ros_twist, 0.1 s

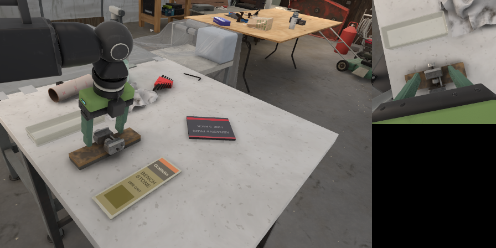R 432 -488 46, 18 18 -97, 70 -71 0, 78. Camera -84 -641 433, 83 -8 -55, -3 -99 10

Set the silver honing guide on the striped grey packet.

twist: {linear: {x: 0.001, y: -0.001, z: -0.005}, angular: {x: 0.00, y: 0.00, z: 0.00}}
gripper: {position: 0.078}
